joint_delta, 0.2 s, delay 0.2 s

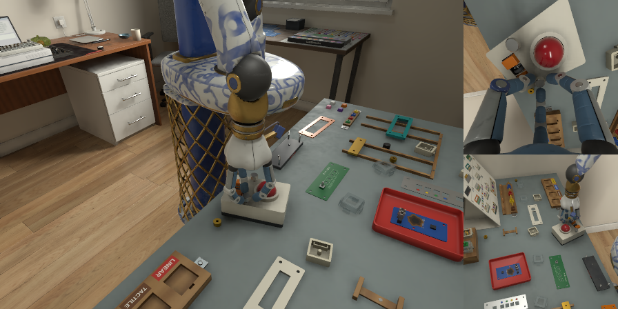R joints 66 47 33 119 -52 30 32, 366 -245 71, -1 1 -100, 90 -44 -1, 22, tips 0 -19 147, 16 10 147, -16 9 146. Torso joints 585. Base. Camera 709 -555 480, -65 52 -56, 63 78 -2

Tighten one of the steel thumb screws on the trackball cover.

R582550606499385572018499t500500500i500500500m500500500 B500500500
